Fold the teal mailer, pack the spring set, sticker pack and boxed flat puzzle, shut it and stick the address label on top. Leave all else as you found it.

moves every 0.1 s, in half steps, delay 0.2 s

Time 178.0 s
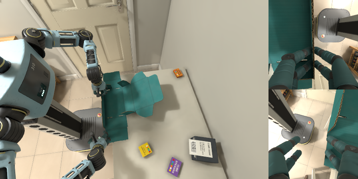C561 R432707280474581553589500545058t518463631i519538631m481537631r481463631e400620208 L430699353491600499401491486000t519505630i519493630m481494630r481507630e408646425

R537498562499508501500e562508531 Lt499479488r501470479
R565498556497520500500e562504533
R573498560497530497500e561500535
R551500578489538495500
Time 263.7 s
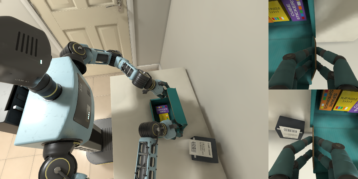C561 R544675286570570513481500598000t519494630i519506630m481507631r481494631e488632203 L537675338571570507491500600000t519509629i519496629m481492630r481505631e455661395

R456536503509510443500 L459534486507490443500e448526514
R455544499509504437500 L456542489509498437500e440522523
R458548499509500435500 L457546490509502435500e443522520
R462552497509500435500 L464550491511502433500e449522507
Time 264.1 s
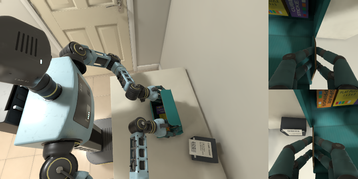C561 R539678287586550506495497600000t519494630i519506630m481507631r481494631e489639208 L533679336584550519477503597000t519509629i519496629m481492630r481505631e451666391

R466552498506498438500 L469552493512502437500
R476540499504498455500 L477538492510502454500
hold
Rt499521488i501470478r501534474 L494508495504502490500
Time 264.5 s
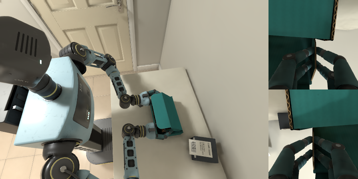C561 R534686286598516508493493600000t519494630i519506630m481507631r481494631e484649210 L527686336596516521478506597000t519509629i519496629m481492630r481505631e442669393

Lt500481490r500467476
R496502502 L498502496
hold
L496502496t500490496i500514492m500515492r500481490
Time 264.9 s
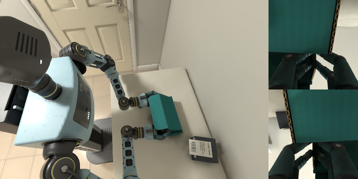C561 R533687286599509509492492599000t518494630i519506630m481507631r481494631e483652211 L526687335598509520479507598000t519509629i519496629m481493630r481505631e441670393

Ri501470478m501471481 L490500496507502501500t499500500i500501500m500499500r500499500
L483500495t500502500i500498500m500498500r500502500
L480500495510504501500t500504500i500496500m500496500r500503499
L463498496t500511500i500487500m500489500r500513498
L436496492507504501500t500526500i500474501m500477501r500526497
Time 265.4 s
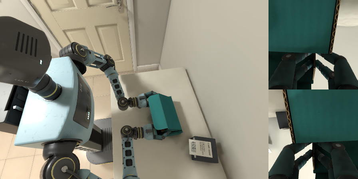C561 R533687286599509509492492599000t518494630i519506630m481507631r481494631e483652211 L525687335598509519480505598001t518512630i519494630m481491630r481510633e440670393

L418494508504504501500t500529499i500475501m500478501r500530496
L419494542499504504500t500513500m500484500r500516499
Rm501470481r501535473 L452492578489504512500t500501501m500492500r500504501e459446588
L496486603474508525500t500496501m500496500
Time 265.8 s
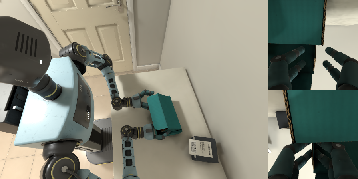C561 R533687286599510509492493599000t518494630i519506630m481507631r481495631e483652211 L515686334598509517483502599052t518539630i519471631m481471631r481536630e436670395

L544474599457512540500r500498501
L582462574442516556500
L599454541436522566500t500499500
L604452518430528572500
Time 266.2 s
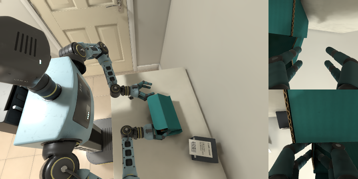C561 R533687286599510509492494599000t518494630i519506630m481507631r481495631e483652211 L515685349596526509487515598054t518536631i519466631m481466631r481536631e430659410

L592460498432534573500
L576472481434542573500
L560484463437550570500
L549496447438556566500
